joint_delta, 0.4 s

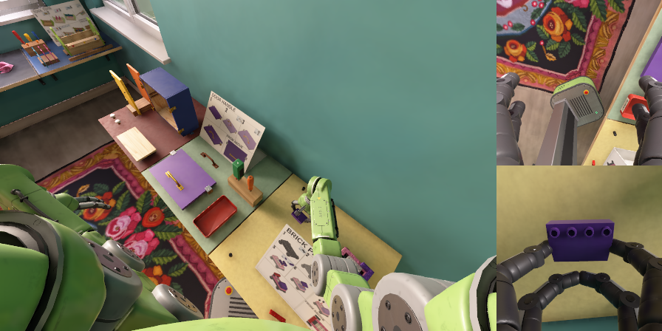R joints 5 2 14 66 151 98 101, 467 -229 57, 1 1 -100, 72 69 1, 56, tips 19 -34 146, 18 38 146, -18 5 139, -18 -5 139. L joints 62 -23 86 47 56 -143 148, 269 551 327, 0 0 -100, 90 -44 0, 126, tips 18 74 147, 18 -74 147, -18 -74 147, -18 74 147. Torso joints 835. Base. Camera 104 7 955, 56 4 -82, 8 -100 0

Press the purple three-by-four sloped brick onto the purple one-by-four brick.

R641415537594468568586485t500541483i500444473m500476485r500524485 L499501499500500500500500 B500500500
